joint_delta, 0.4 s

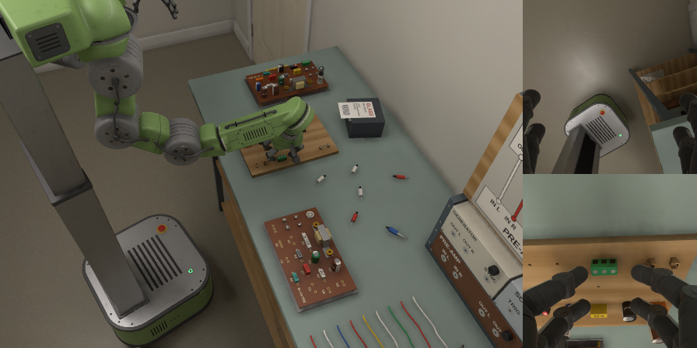R joints 25 -13 55 62 74 -137 -131, 473 -283 62, 9 36 -93, -96 27 1, 40, tips 18 -28 147, 18 28 147, -18 28 147, -18 -28 147. L joints 35 -11 96 25 125 142 -127, 441 447 190, 0 0 -100, 80 -60 0, 126, tips 18 74 147, 18 -74 147, -18 -74 147, -18 74 147. Torso joints 790. Base. Camera -131 -1034 1124, 37 52 -77, 81 -58 -1

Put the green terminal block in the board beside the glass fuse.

R483515478495491534491501t500500500i500500500m500500500r500500500 L500499500500500500500500 B500500500
